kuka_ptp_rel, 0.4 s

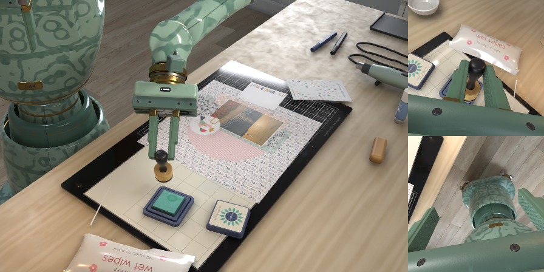R joints 138 9 -91 100 -93 108 -124, 411 28 268, 0 0 -100, 0 -100 0, 110. L joints -49 106 54 128 48 -50 83, 587 299 138, 79 -16 -59, -20 -98 0, 21. Torso joints 177. Camera 1183 267 681, -75 13 -65, 15 99 3

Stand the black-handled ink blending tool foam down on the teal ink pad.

R: PTP_REL {A1 -0.06, A2 0.03, A3 -0.03, A4 0.04, A5 -0.02, A6 -0.05, A7 0.03}
L: PTP_REL {A1 -7.32, A2 -3.29, A3 -5.66, A4 -0.85, A5 -47.02, A6 7.99, A7 28.30}
L: GRIP(0.0)
